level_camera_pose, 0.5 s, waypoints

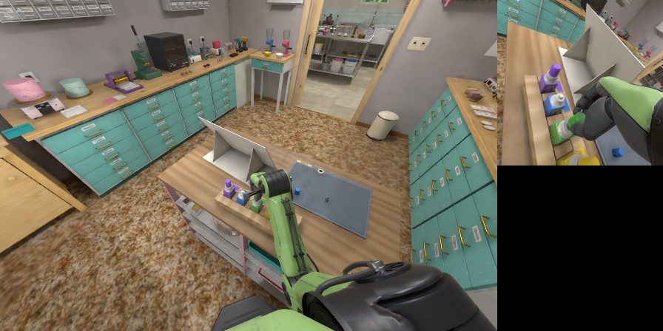R 32 555 379, 0 100 0, -24 0 97, 16, tips 15 31 124, 24 61 125, 6 63 125, -10 44 55. Base. Head -17 46. Camera 709, 0 72 70, 100 0 0
R508639345500600500476500597016t500500500i500500500m500500500r500500500 B500500500 E500500

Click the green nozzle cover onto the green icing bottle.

R508640345500600500476500597001t501519494i499492497m500490496
